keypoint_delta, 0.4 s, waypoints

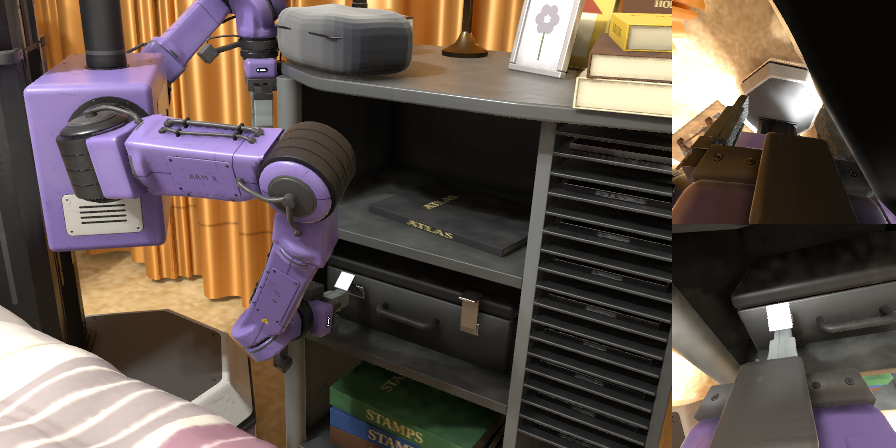R 12 556 1046, 56 17 81, 82 0 -57, 0. L -127 282 1155, 0 100 0, 17 0 -98, 94. Camera 964, 0 37 93, 100 -1 0

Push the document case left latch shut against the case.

R518476525496501502503501497 L500500500
